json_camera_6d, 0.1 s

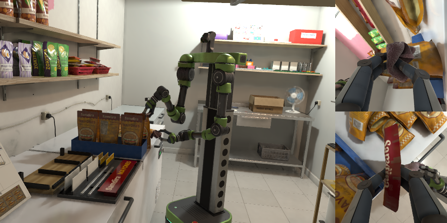R -165 40 2040, -34 82 46, 73 -7 68, 0, tips 0 -11 149, 12 2 145, -12 0 141. L -72 174 2141, -92 -38 -7, -32 86 -40, 1, tips 0 12 145, 12 -7 147, -12 -5 147. Base. Camera 1477, 6 -98 -17
{"right": {"position": [-0.165, 0.040, 2.040], "rotation": [-0.594, -0.564, 0.574, 0.728, -0.074, 0.681], "gripper": 0.000, "thumb": [0.000, -0.011, 0.149], "index": [0.012, 0.002, 0.145], "middle": [-0.012, 0.000, 0.141]}, "left": {"position": [-0.072, 0.174, 2.141], "rotation": [-0.213, 0.344, 0.915, -0.318, 0.861, -0.398], "gripper": 0.001, "thumb": [0.000, 0.012, 0.145], "index": [0.012, -0.007, 0.147], "middle": [-0.012, -0.005, 0.147]}, "base": [0.000, 0.000, 0.000]}

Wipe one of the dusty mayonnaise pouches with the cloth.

{"right": {"position": [-0.165, 0.040, 2.040], "rotation": [-0.594, -0.563, 0.574, 0.728, -0.074, 0.681], "gripper": 0.000, "thumb": [0.000, 0.016, 0.135], "index": [0.012, -0.009, 0.140], "middle": [-0.012, -0.008, 0.140]}, "left": {"position": [-0.072, 0.174, 2.141], "rotation": [-0.214, 0.346, 0.913, -0.318, 0.860, -0.400], "gripper": 0.000, "thumb": [0.000, -0.010, 0.134], "index": [0.012, 0.013, 0.137], "middle": [-0.012, 0.013, 0.138]}, "base": [0.000, 0.000, 0.000]}
